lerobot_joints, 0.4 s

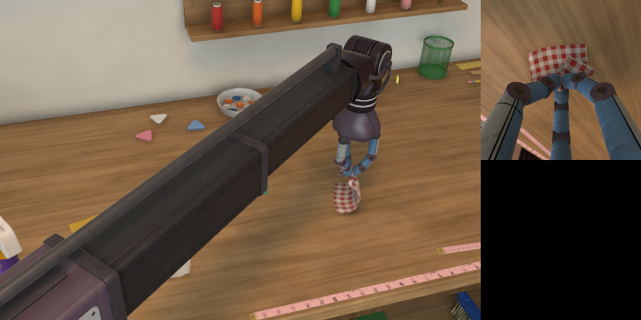R joints 7 248 246 0 -90 9, 977 -112 877, 0 0 -100, 96 -27 0, 0, tips 0 -7 148, 7 5 148, -7 5 148. Torso joints 643. Camera 84 -362 1580, 69 39 -60, 49 -87 0
{"j1.pos": 6.8, "j2.pos": 247.8, "j3.pos": 245.6, "j4.pos": -0.2, "j5.pos": -89.9, "j6.pos": 9.0, "grip.pos": 0, "thumb_x.pos": 0.0, "thumb_y.pos": -7.3, "thumb_z.pos": 147.6, "index_x.pos": 7.2, "index_y.pos": 4.6, "index_z.pos": 147.8, "middle_x.pos": -6.6, "middle_y.pos": 4.7, "middle_z.pos": 148.1, "t1.pos": 643.0}

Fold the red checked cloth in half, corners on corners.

{"j1.pos": 7.9, "j2.pos": 243.2, "j3.pos": 241.1, "j4.pos": 4.0, "j5.pos": -89.2, "j6.pos": 10.8, "grip.pos": 35, "thumb_x.pos": 0.0, "thumb_y.pos": 25.9, "thumb_z.pos": 122.2, "index_x.pos": -30.4, "index_y.pos": -17.4, "index_z.pos": 108.5, "middle_x.pos": 32.6, "middle_y.pos": -18.5, "middle_z.pos": 107.6, "t1.pos": 642.6}
